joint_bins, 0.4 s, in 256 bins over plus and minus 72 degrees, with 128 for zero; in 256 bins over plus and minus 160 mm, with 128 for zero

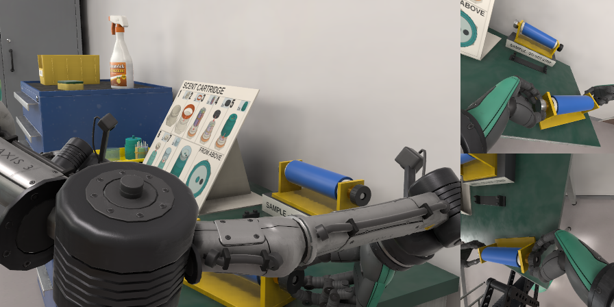R joints 44 67 -24 67 112 -98 34, 464 -405 56, -45 85 -28, 57 3 -82, 30, tips 14 23 124, 24 68 125, 6 69 125, -10 42 56, -22 42 51. L joints 59 27 -74 117 16 -50 120, 455 -157 59, -4 -87 -50, -98 -5 17, 24, tips 15 -25 124, 21 -64 126, 4 -64 125, -12 -58 122, -27 -60 109. Torso joints 149. Base. Camera 5 -769 342, 67 72 -20, 73 -68 0

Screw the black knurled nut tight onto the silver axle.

134 124 125 123 124 121 132 40 128 128 128 128 128 128 128 128 128 128 128 128 128 128 128 128 128 128 128 128 128 128 23 128 128 128 128 128 128 128 128 128 128 128 128 128 128 128 128 128 128 128
